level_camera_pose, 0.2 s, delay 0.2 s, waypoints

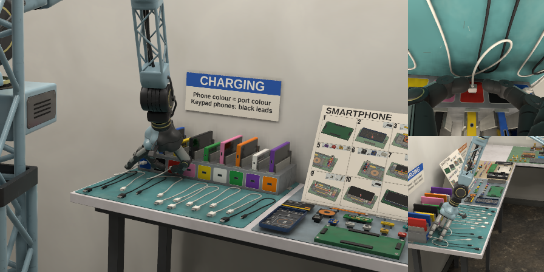R -89 467 1744, 12 89 45, -94 -5 34, 19, tips 0 -23 158, 30 125 156, 0 20 159, -30 125 157. Camera 495, 1 20 98, 100 -5 0
R478617686512589545406495534019t500500500i500500500m500500500r500500500

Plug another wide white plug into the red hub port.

R478617686511584554407490534019t500499500
